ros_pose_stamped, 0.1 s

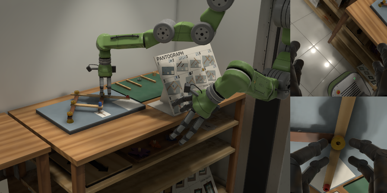R 458 -572 72, 0 0 -100, -36 -93 0, 34, tips 19 -25 146, 18 25 147, -18 25 147, -18 -26 147. L 523 192 253, 41 -55 -73, -52 -80 31, 126, tips 18 74 147, 18 -74 147, -18 -74 147, -18 74 147. Base. Camera 1173 1157 809, -44 -81 -38, -88 47 2
right_pose: {position: {x: 0.4575, y: -0.5724, z: 0.0717}, orientation: {x: 0.983, y: -0.184, z: 0.001, w: 0.001}}
right_gripper: {position: 0.0342}
right_thumb: {thumb_x: 0.0187, thumb_y: -0.0249, thumb_z: 0.1463}
right_index: {index_x: 0.0184, index_y: 0.0253, index_z: 0.1467}
right_middle: {middle_x: -0.0184, middle_y: 0.0252, middle_z: 0.1467}
right_ring: {ring_x: -0.0184, ring_y: -0.0255, ring_z: 0.1465}
left_pose: {position: {x: 0.5231, y: 0.1923, z: 0.2525}, orientation: {x: 0.906, y: -0.212, z: 0.281, w: 0.237}}
left_gripper: {position: 0.1261}
left_thumb: {thumb_x: 0.0184, thumb_y: 0.0740, thumb_z: 0.1466}
left_index: {index_x: 0.0184, index_y: -0.0741, index_z: 0.1465}
left_middle: {middle_x: -0.0184, middle_y: -0.0741, middle_z: 0.1465}
left_ring: {ring_x: -0.0184, ring_y: 0.0741, ring_z: 0.1465}
base: {forward: 0.0000, left: 0.0000, turn_left: 0.000}

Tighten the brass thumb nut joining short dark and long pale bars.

right_pose: {position: {x: 0.4565, y: -0.5722, z: 0.0713}, orientation: {x: 0.987, y: -0.158, z: 0.000, w: 0.001}}
right_gripper: {position: 0.0345}
right_thumb: {thumb_x: 0.0187, thumb_y: -0.0250, thumb_z: 0.1462}
right_index: {index_x: 0.0184, index_y: 0.0250, index_z: 0.1467}
right_middle: {middle_x: -0.0184, middle_y: 0.0249, middle_z: 0.1467}
right_ring: {ring_x: -0.0184, ring_y: -0.0258, ring_z: 0.1467}
left_pose: {position: {x: 0.5233, y: 0.1923, z: 0.2524}, orientation: {x: 0.905, y: -0.212, z: 0.281, w: 0.237}}
